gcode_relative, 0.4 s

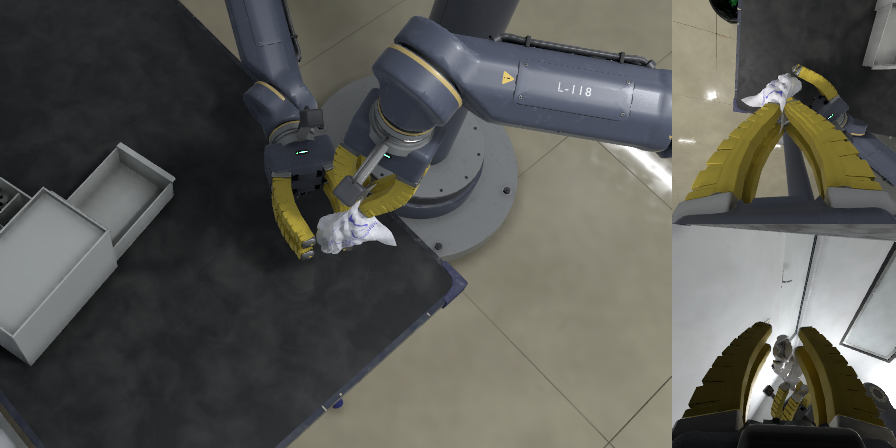R 680 210 119, 52 85 10, -86 52 0, 33. L 651 224 229, 10 -6 -99, 26 -96 8, 0. Camera 1103 449 1115, -40 -22 -89, -68 73 12

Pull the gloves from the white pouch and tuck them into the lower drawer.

T1 G91 G1 X0.1 Y0.3 Z0.1 A0.0 B0.0 C0.0 S0.2
T2 G91 G1 X0.0 Y0.0 Z0.0 A0.0 B0.0 C0.0 S0.0
